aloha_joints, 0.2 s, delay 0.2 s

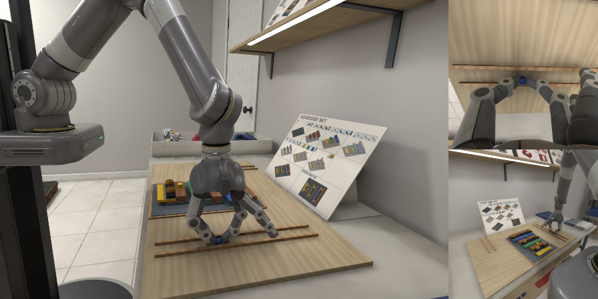R joints 19 40 -21 104 13 44 -71, 523 -311 38, 6 0 -100, 99 9 6, 11, tips 0 -19 176, 30 112 167, 0 16 178, -30 113 166. Torso joints 734. Base. Camera 449 -776 341, 16 96 -23, 99 -16 4
[0.326, 0.701, -0.359, 1.807, 0.232, 0.772, -1.233, 0.07, 0.000, -0.019, 0.176, 0.030, 0.112, 0.167, 0.000, 0.016, 0.178, -0.030, 0.113, 0.166, 0.734, 0.000, 0.000, 0.000]

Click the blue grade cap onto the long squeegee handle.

[0.313, 0.661, -0.376, 1.806, 0.196, 0.818, -1.227, 0.00, 0.000, -0.015, 0.175, 0.030, 0.110, 0.168, 0.000, 0.010, 0.176, -0.030, 0.110, 0.168, 0.734, 0.000, 0.000, 0.000]
